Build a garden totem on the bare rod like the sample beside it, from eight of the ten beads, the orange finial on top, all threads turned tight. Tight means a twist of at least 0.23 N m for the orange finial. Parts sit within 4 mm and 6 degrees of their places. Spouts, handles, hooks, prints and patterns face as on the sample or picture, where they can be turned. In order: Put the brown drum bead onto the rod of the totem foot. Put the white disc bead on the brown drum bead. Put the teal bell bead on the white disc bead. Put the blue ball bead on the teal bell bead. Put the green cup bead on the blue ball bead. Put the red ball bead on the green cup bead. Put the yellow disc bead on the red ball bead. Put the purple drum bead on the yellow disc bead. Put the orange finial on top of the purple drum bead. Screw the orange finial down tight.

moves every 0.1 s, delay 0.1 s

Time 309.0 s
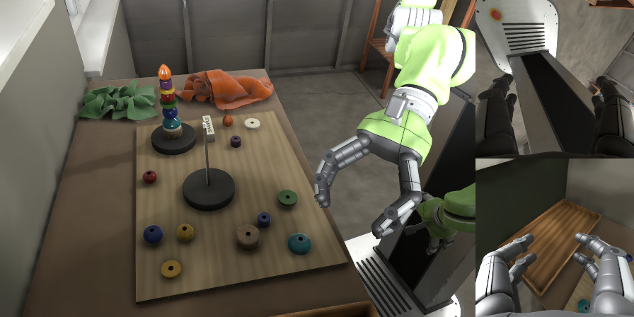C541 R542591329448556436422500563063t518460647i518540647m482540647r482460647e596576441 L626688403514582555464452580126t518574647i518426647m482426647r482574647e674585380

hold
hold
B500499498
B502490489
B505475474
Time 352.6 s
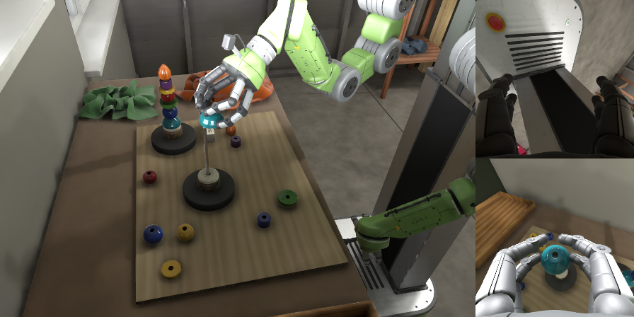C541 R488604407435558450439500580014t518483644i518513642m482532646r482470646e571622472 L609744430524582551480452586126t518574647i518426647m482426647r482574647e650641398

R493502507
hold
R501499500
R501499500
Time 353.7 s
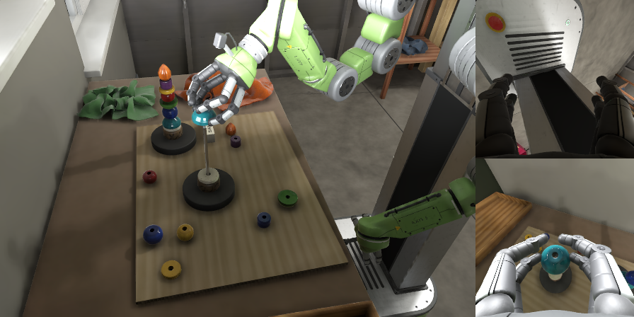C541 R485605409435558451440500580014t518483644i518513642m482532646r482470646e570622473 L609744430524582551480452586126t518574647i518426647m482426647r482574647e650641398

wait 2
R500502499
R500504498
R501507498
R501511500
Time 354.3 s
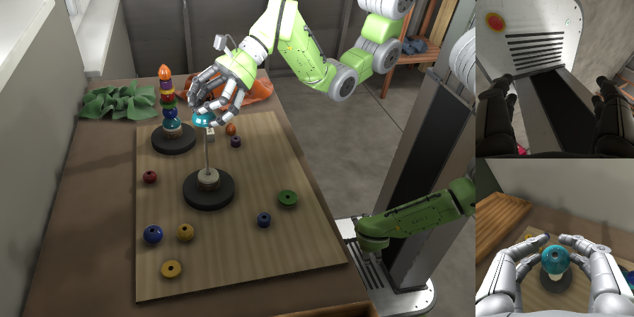C541 R485606409435558451440500580014t518483644i518513642m482532646r482470646e570623473 L609744430524582551480452586126t518574647i518426647m482426647r482574647e650641398

R501518501
R500525501
R501536500
R501545501
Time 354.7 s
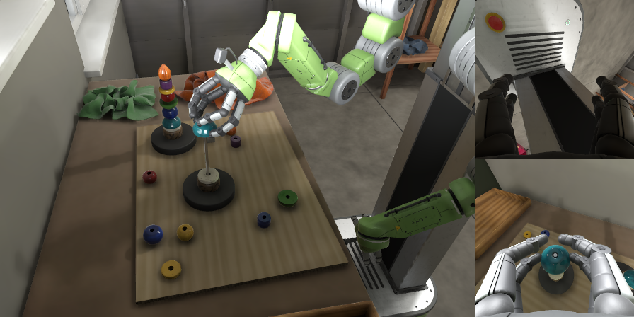C541 R485614408435558451440500580014t518483644i518513642m482532646r482470646e573627475 L609744430524582551480452586126t518574647i518426647m482426647r482574647e650641398

R501549501
R500547501
R501541500
R501533500t500499500i500501501r500516496
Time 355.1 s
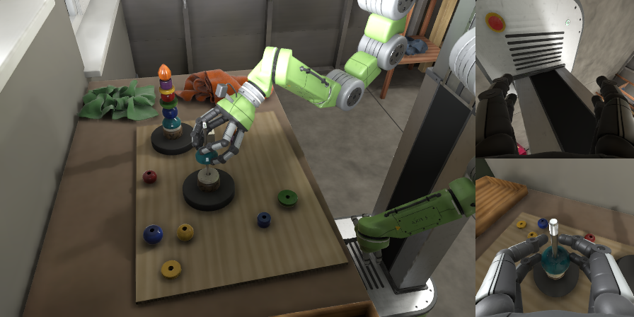C541 R485634408435558451440500580014t518483644i518513642m482532646r482470646e579635480 L609744430524582551480452586126t518574647i518426647m482426647r482574647e650641398

R501522501t500494501i500507502m500490498r500510498
R501512501t500483502i500520504m500502500r500497500
R501504500t500476503i500527504m500511501r500488501
Ri500523502m500512500r500487500
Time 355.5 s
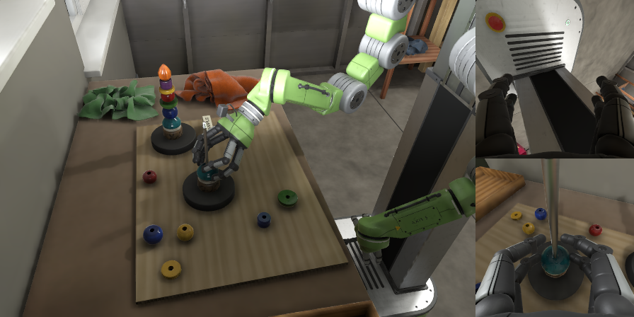C541 R485645408435557451440500580028t518476645i518520644m482532646r482469646e582639482 L609744430524582551480452586126t518574647i518426647m482426647r482574647e650641398

Rm500510500r500489500
Rm500504500r500495500
Rr500499500
hold
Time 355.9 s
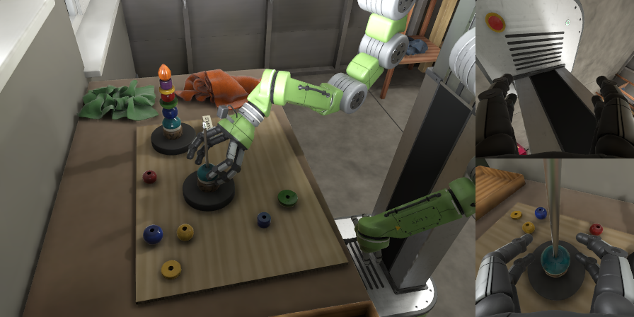C541 R485645408435558451440500580069t518458647i518542646m482543646r482456647e582639482 L609744430524582551480452586126t518574647i518426647m482426647r482574647e650641398

R502499501
R508499504
R518499508
R531499513
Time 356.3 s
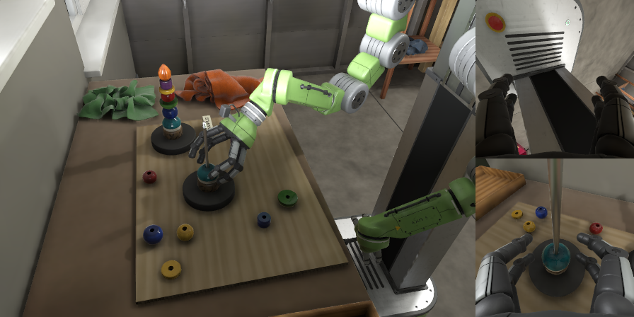C541 R487645409435558451440500580069t518458647i518543646m482543647r482457647e583639483 L609744430524582551480452586126t518574647i518426647m482426647r482574647e650641398

R539498513500501501500t500502499i500497500m500497500r500503500
R535499496500504501500t500505499i500495500m500495500r500505500
R524500475499508501500i500495500m500495500
R507500459499511501500t500505500i500495500m500495500r500505500
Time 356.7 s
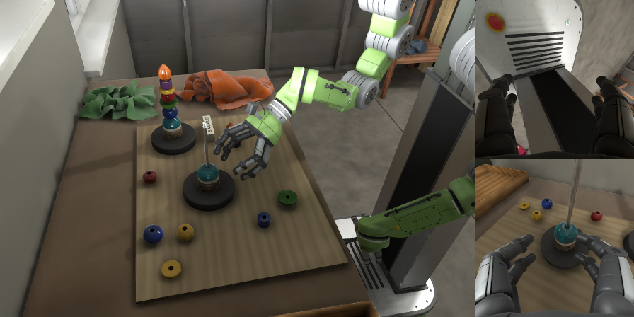C541 R502645410432557454443500582063t518461646i518540646m482540647r482460647e593640490 L609744430524583551480453586126t518574647i518426647m482426647r482574647e650641398

R491501451499511501500t500504500i500495500m500495500r500505500
R482501449499510501500
R477501452499509501500t500507499i500490498m500490498r500510498
R469501461500508501500t500501500i500498500m500497500r500503500
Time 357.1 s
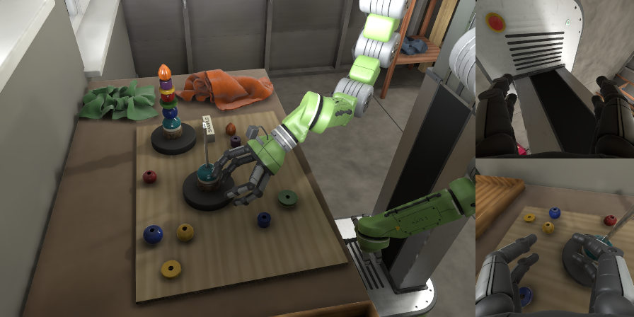C541 R497645390424555465458500591054t518465646i518535646m482535647r482465647e586638475 L609744430524582551480453586126t518574647i518426647m482426647r482574647e650641398

R460501470500506501500i500501500m500501500r500499500
R453502479499504500500t500497501i500504501
R449503485499502500500
R450503491r500499500
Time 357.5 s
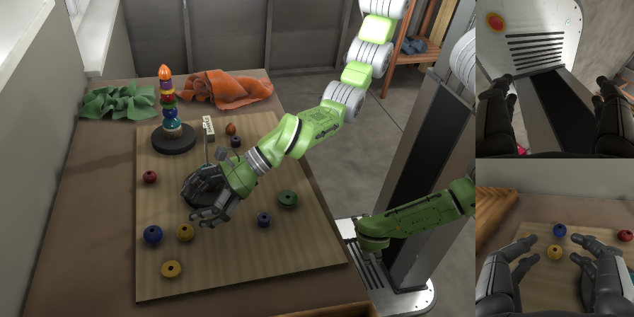C541 R479646377421554472466500594052t518466647i518534646m482534646r482466646e573630458 L609744430524582551481452586126t518574647i518426647m482426647r482574647e650641398

R454502495
R466501499
R477500500
R488500502
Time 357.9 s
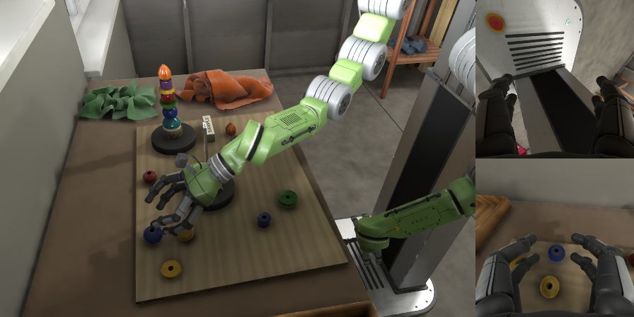C541 R462647374421554472466500594053t518465647i518534646m482534646r482466646e562623450 L609744430524582551480452586126t518574647i518426647m482426647r482574647e650641398

hold
hold
hold
R500499501
hold
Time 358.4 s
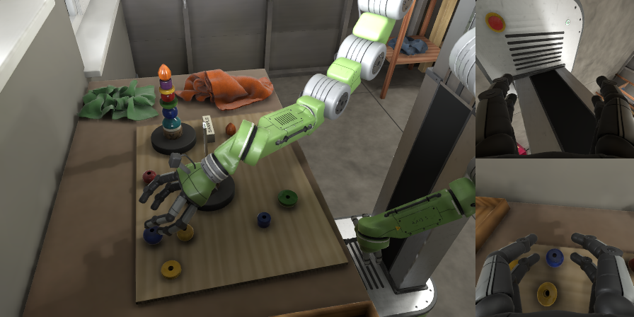C541 R460647374421554471466500594053t518465647i518534646m482534646r482466646e560622450 L609744430524582551480452586126t518574647i518426647m482426647r482574647e650641398

R498503500
R494510499
R492516498
R493519498
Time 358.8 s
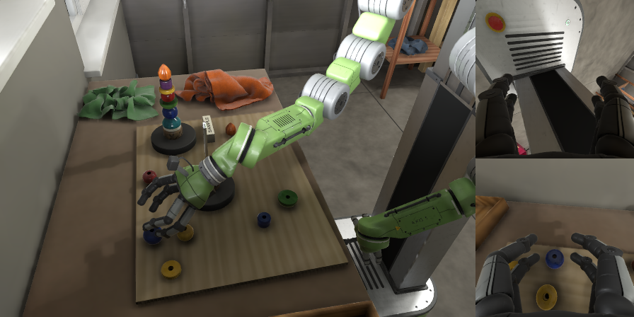C541 R458650373421554471466500594053t518465647i518534646m482534646r482466646e559621449 L609744430524582551480452586126t518574647i518426647m482426647r482574647e650641398

R497519499
R500516500
R501510501t500506500i500495500m500495500r500505500
R501505501t500511500i500489500m500489500r500511500
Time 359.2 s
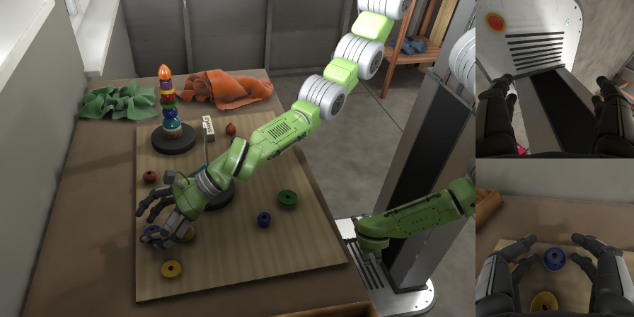C541 R456658372421554471466500594053t518465647i518534646m482534646r482466646e557621448 L609744430524582551480452586126t518574647i518426647m482426647r482574647e650641398

Rt500512500i500488500m500488500r500512500
Rt500513500i500488500m500489500r500512500
Rt500501500i500498500m500498500r500502500
Rt500501499i500497499m500493498r500507498
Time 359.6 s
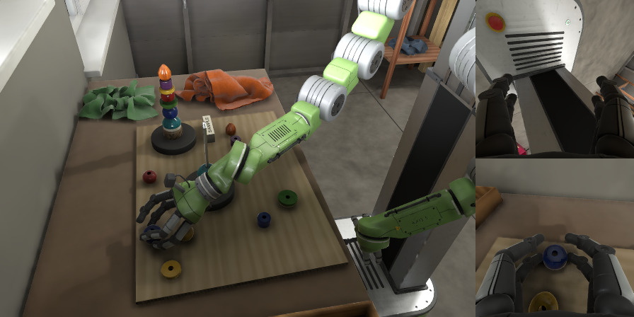C541 R456659372421554471466500594028t518479647i518523647m482528647r482473647e557622448 L609744430524582551480452586126t518574647i518426647m482426647r482574647e650641398

Rt500503497i500494497m500488496r500512496
Rt500506497i500491496m500485495r500515495
Rt500505498m500486496
Ri500496499
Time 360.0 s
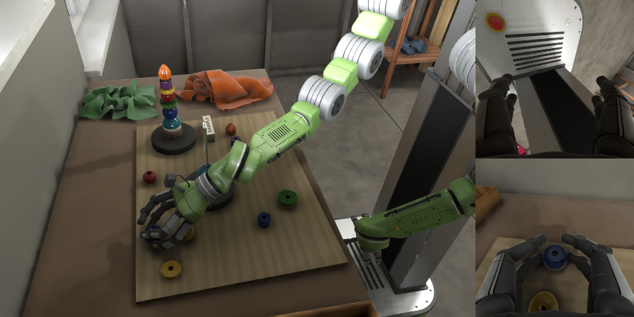C541 R456659372421554471466500594018t518482644i518516644m482527646r482473647e557622448 L609744430524582551480452586126t518574647i518426647m482426647r482574647e650641398

Ri500499500
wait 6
R500497501
R500490501
R501480502
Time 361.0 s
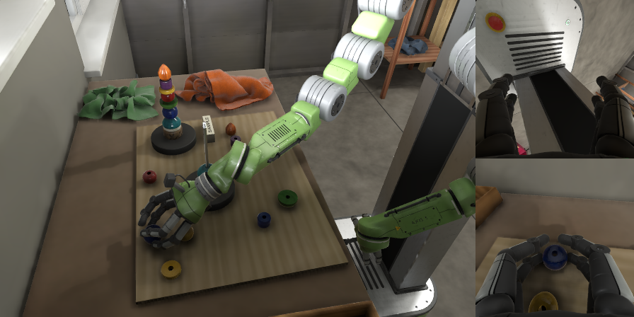C541 R456659372421554471466500594012t518485644i518513643m482527646r482473647e557622448 L609744430524582551480452586126t518574647i518426647m482426647r482574647e650641398

R502468503
R504458505501499498500
R509454512502497495500e499493506 Le500499500
R513452518503494493500e499494509
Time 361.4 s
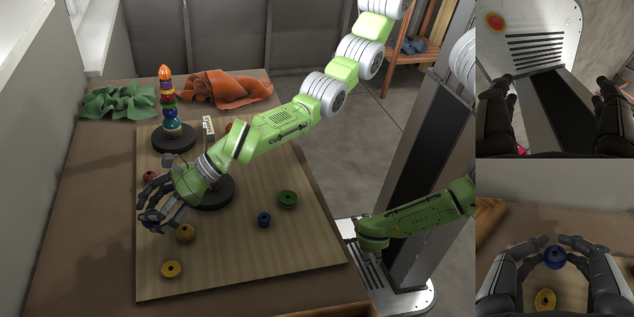C541 R457644374422556471465500594012t518485644i518513643m482527646r482473647e557619449 L609744430524582551480452586126t518574647i518426647m482426647r482574647e650641398

R517453523503492493500
R518453526502492495500
R519455526500492498500
R520454527499492501500
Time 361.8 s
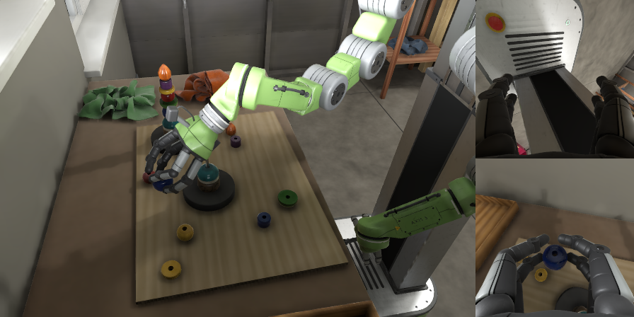C541 R465625383431563464454500589012t518485644i518513643m482527646r482473647e558617454 L609744430524582551480452586126t518574647i518426647m482426647r482574647e650640398

R521456527498491503500
R521458528497492505500
R521466528497493505500
R521477529498495504500
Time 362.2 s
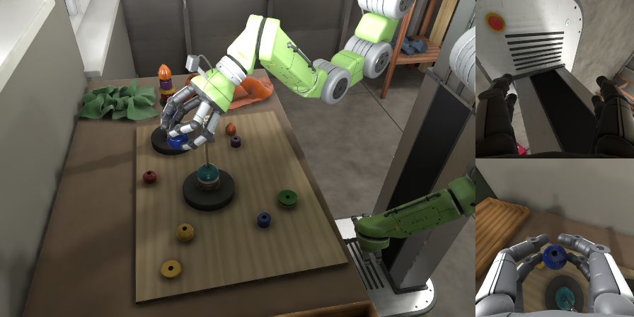C541 R474606395432557454444500583012t518485644i518513643m482527646r482473647e562618462 L609744430524582551480452586126t518574647i518426647m482426647r482574647e650640398

R521488528499497503500
R521496526499498501500
R518501522
R513502517
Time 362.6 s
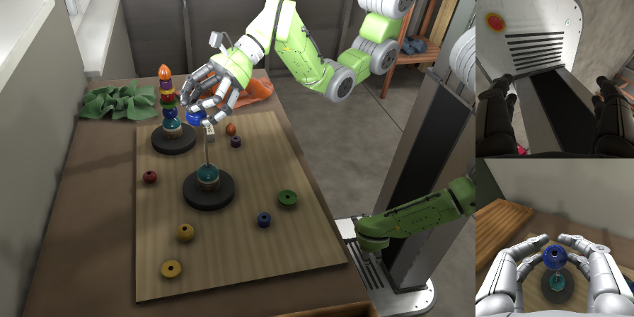C541 R483602406433554449440500580012t518485644i518513643m482527646r482473647e568622471 L609744430524582551480452586126t518574647i518426647m482426647r482574647e650640398

R507502509
hold
hold
hold
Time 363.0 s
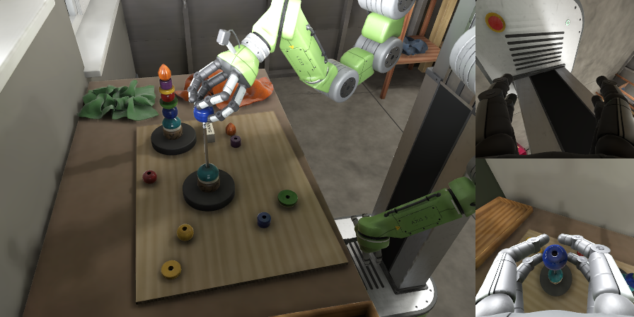C541 R485603409433554449440500580012t518485644i518513643m482527646r482473647e571624474 L609744430524582551480452586126t518574647i518426647m482426647r482574647e650640398

R501499501
hold
R501500501
R501502500
R501506499
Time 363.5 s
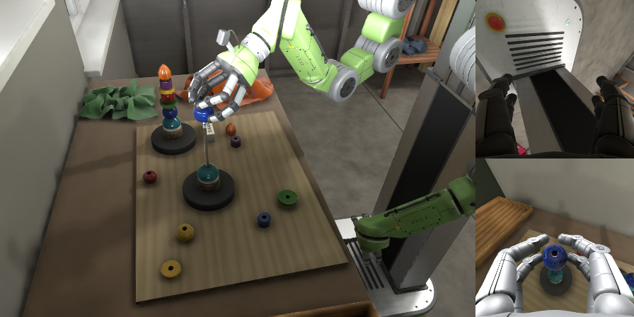C541 R485603409433554449440500580012t518485644i518513643m482527646r482473647e571624474 L609744430524582551480452586126t518574647i518426647m482426647r482574647e650640398

R501510500
R500514501
R500519501
R501526500
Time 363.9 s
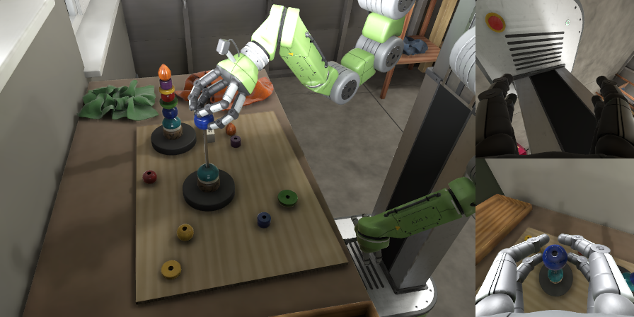C541 R485607409433554449440500580012t518485644i518513643m482527646r482473647e572626475 L609744430524582551480452586126t518574647i518426647m482426647r482574647e650640398

R501535500
R501540500
R501541501
R501536501
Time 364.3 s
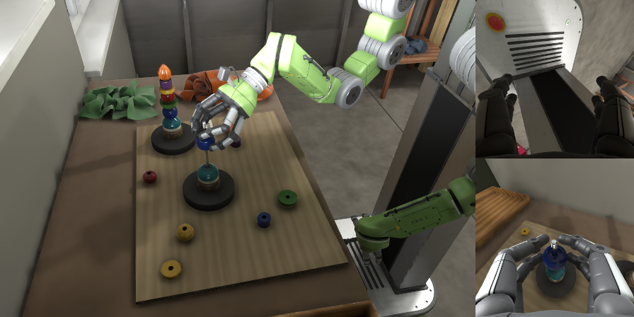C541 R485624409433554449440500580012t518485644i518513643m482527646r482473647e577632478 L609744430524582551480452586126t518574647i518426647m482426647r482574647e650640398

R501530501
R501521501t500497501i500503501m500489497r500511497
R501513500t500488502i500513503m500499499r500501499
R501506500t500480503i500522504m500509500r500492500
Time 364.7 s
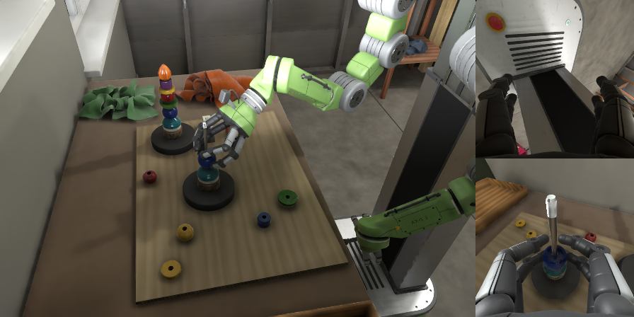C541 R485636409433554449440500580015t518483644i518514643m482527646r482473647e582637482 L609744430524582551480452586126t518574647i518426647m482426647r482574647e650640398

Rt500481502i500522503m500511501r500489500
Ri500515501m500511501r500489500
Rm500506500r500494500
hold
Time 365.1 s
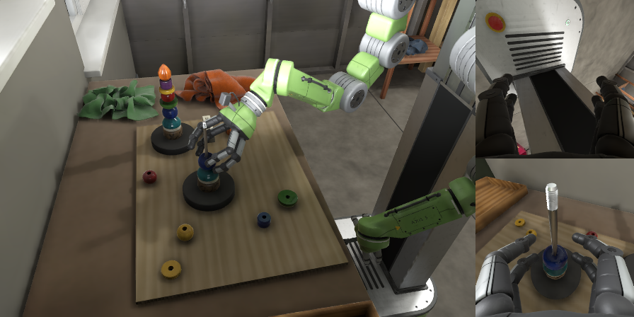C541 R485637409433554449440500580058t518463647i518537647m482538647r482462647e582638482 L609744430524582551480452586126t518574647i518426647m482426647r482574647e650640398

R500500501t500499500
hold
R504498503
R510497507
R520496513
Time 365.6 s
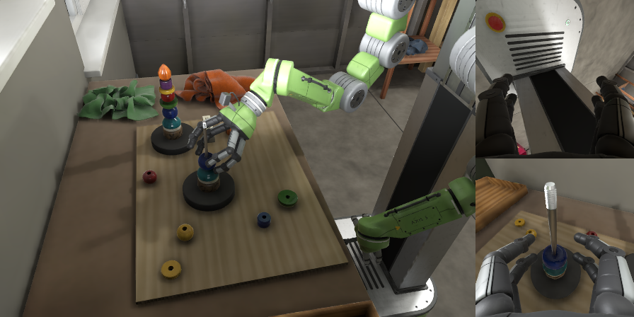C541 R485637409433554449440500580061t518462647i518538647m482539647r482462647e583638483 L609744430524582551480452586126t518574647i518426647m482426647r482574647e650640398

R530495517t500501500i500499500m500499500r500501500
R538499512500499500500t500503500i500496500m500496500r500504500
R543505502501498499500t500507499i500490499m500491499r500509499
R546510492501498498500t500500499i500499500m500499500r500501500
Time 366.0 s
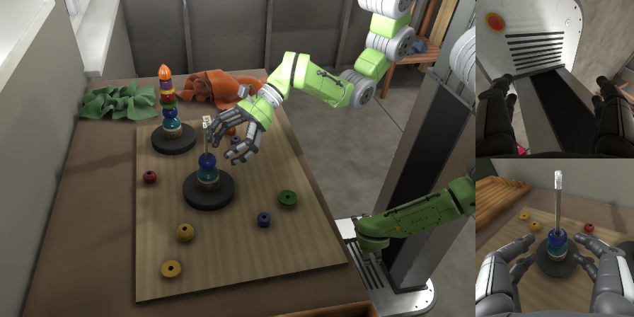C541 R497636415433554449439500580059t518463647i518538647m482538647r482462647e592639489 L609744430524582551480452586126t518574647i518426647m482426647r482574647e650640398

R545512487501498498500t500498500i500503500r500498500
R544513485501497498500i500505500
R543514484502497499500
R541514485501498499500
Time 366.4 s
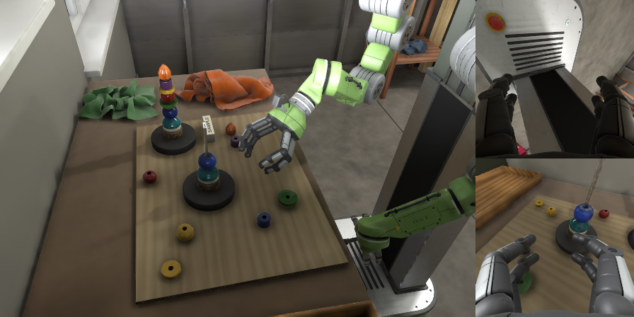C541 R517641410436556448437500578057t518463646i518536647m482536647r482464647e600640497 L609744430524582551480452586126t518574647i518426647m482426647r482574647e650640398

R539513486501498498500r500499500
R530510488501497498500
R521507492
R511504496
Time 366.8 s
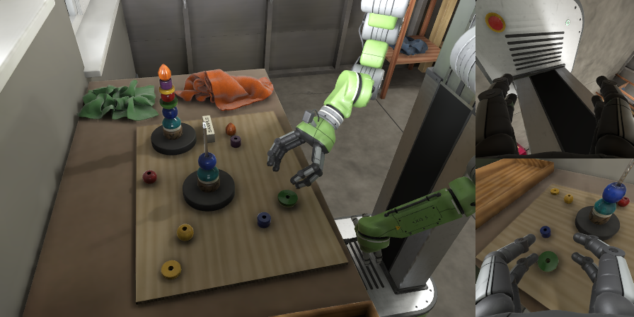C541 R534646404439558447434500576059t518463647i518537646m482537647r482463646e602640501 L609744430524582551480452586126t518574647i518426647m482426647r482574647e650640398

R504501498
hold
R500500500
hold
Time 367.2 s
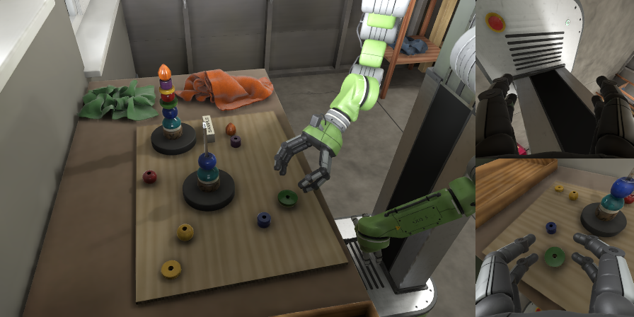C541 R537647403439559447434500575059t518463647i518537646m482537647r482463646e602640502 L609744430524582551480452586126t518574647i518426647m482426647r482574647e650640398

hold
hold
R499500500
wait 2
R500501499
R497507496
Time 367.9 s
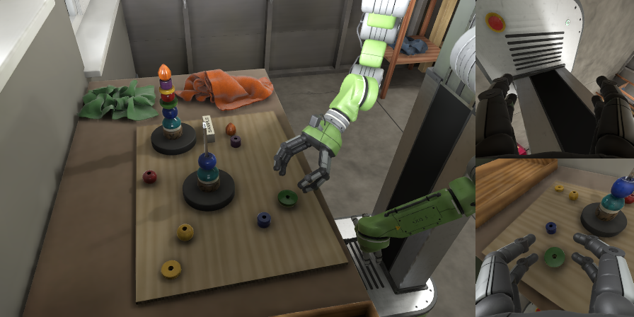C541 R536647403439559447434500575059t518463647i518537646m482537647r482463646e602640502 L609744430524582551480452586126t518574647i518426647m482426647r482574647e650640398

R493515494
R493520495
R495520496
R498518498
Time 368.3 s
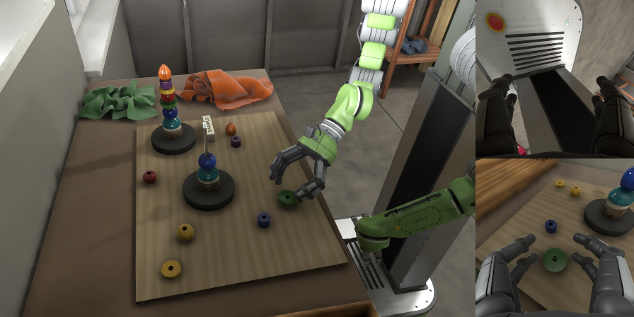C541 R534654401439559447434500575059t518463647i518537646m482537647r482463646e602641501 L609744430524582551480452586126t518574647i518426647m482426647r482574647e650640398

R500515500t500503500i500497500m500497500r500503500
R500509500t500508500i500492500m500492500r500508500
Rt500512500i500488500m500488500r500512500
Rt500512500i500488500m500488500r500512500
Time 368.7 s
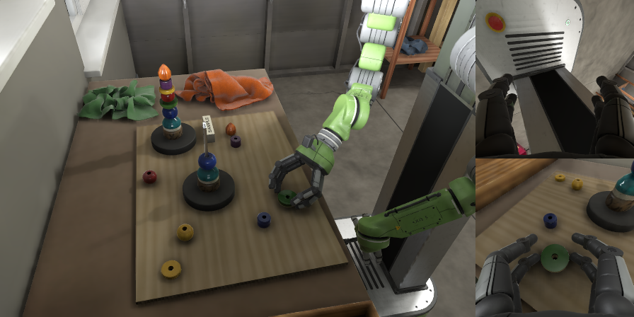C541 R534660400439559447434500575049t518468647i518533647m482532647r482467647e602643501 L609744430524582551480453586126t518574647i518426647m482426647r482574647e650640398

Rt500512500i500488500m500500499r500499500
Rt500500499i500499500m500495499r500504499
Rt500501498i500496498m500489497r500510497
Rt500504497i500492496m500483496r500517495
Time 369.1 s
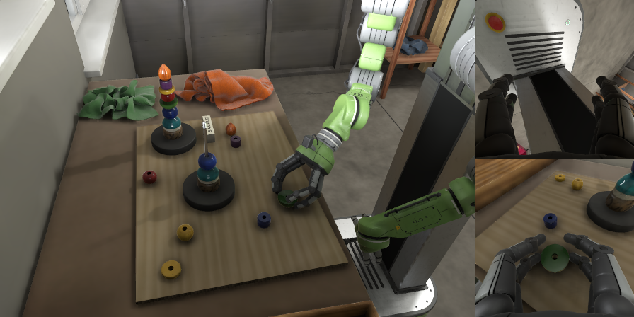C541 R534659400439559447434500575030t518477646i518523647m482531647r482469647e602643501 L609744430524582551480452586126t518574647i518426647m482426647r482574647e650640398

Rt500507498i500489496m500481495r500519495
hold
hold
hold
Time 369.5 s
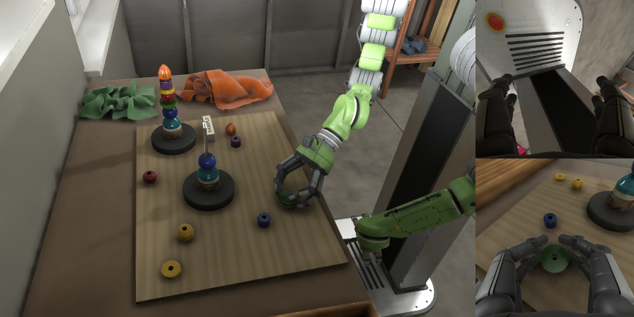C541 R534660400439559447434500575013t518484644i518513642m482529647r482470646e602643501 L609744430524582551480452586126t518574647i518426647m482426647r482574647e650640398

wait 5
R500491501
R500480501
R498468501501500499500
R493459501502500498500
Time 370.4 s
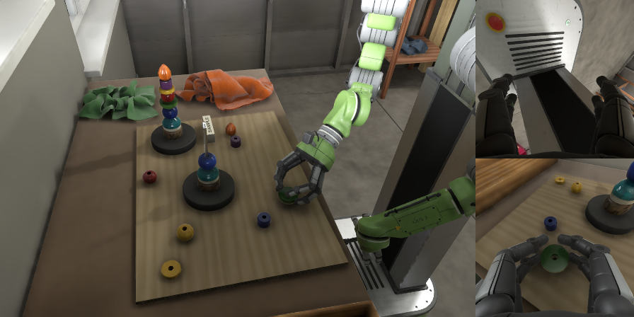C541 R534655400439559446434500575013t518484644i518512642m482529647r482470646e602642501 L609744430524582551480452586126t518574647i518426647m482426647r482574647e650640398

R484455502503501496500e494493487 Le504504500
R475453504505502494500
R470454505506503494500
R467454506504503496500
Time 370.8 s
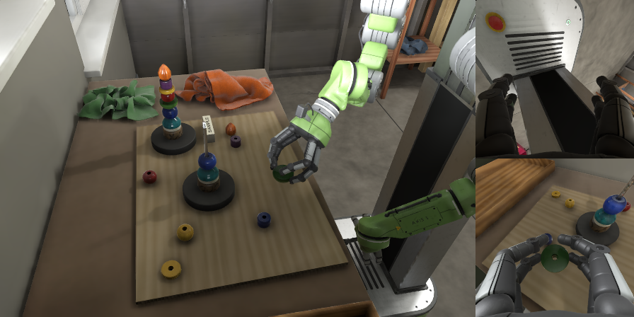C541 R527637401442564450435500576013t518484644i518512642m482529647r482470646e596636490 L609744430524582551480453586126t518574647i518426647m482426647r482574647e651641398

R466456507501502499500
R466456507499502502500
R466457507497503504500
R467460507496503505500
